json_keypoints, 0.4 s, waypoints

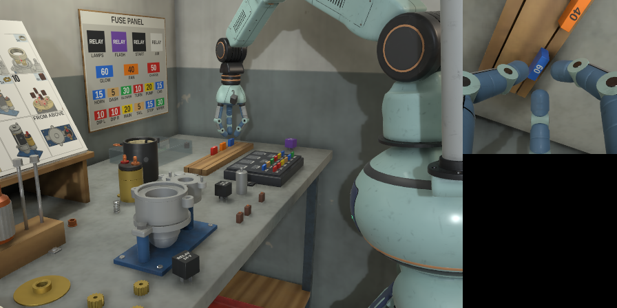R 510 -329 63, 1 0 -100, 100 1 1, 23, tips 0 -20 147, 17 10 147, -17 10 146. Base. Camera -36 836 329, 41 -88 -26, -91 -42 0
{"arm": {"points": [508.7, -328.5, 182.6, 488.1, -329.3, 62.4, 531.4, -328.7, 62.8], "thumb": [0.0, -19.9, 146.7], "index": [17.2, 9.7, 146.6], "middle": [-16.6, 9.7, 146.3]}, "base": [0.0, 0.0, 0.000]}

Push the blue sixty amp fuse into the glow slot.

{"arm": {"points": [508.9, -328.3, 166.7, 488.3, -329.0, 46.5, 531.8, -328.7, 46.9], "thumb": [0.0, -20.2, 146.8], "index": [16.8, 9.7, 146.6], "middle": [-16.4, 9.8, 146.3]}}
